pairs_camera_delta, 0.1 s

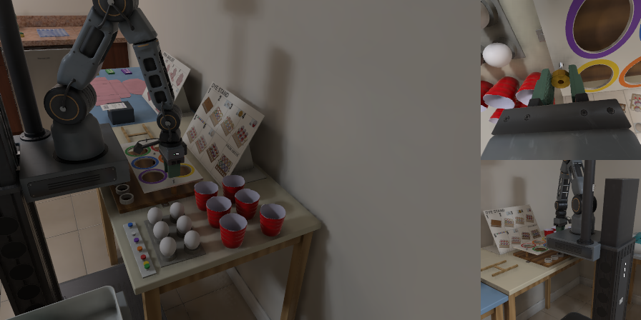R -224 35 1127, -6 87 49, -48 -46 75, 27. Base. Camera 705, 6 -87 -49

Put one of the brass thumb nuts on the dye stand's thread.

position x=+0 y=+1 z=+0 grip=-27
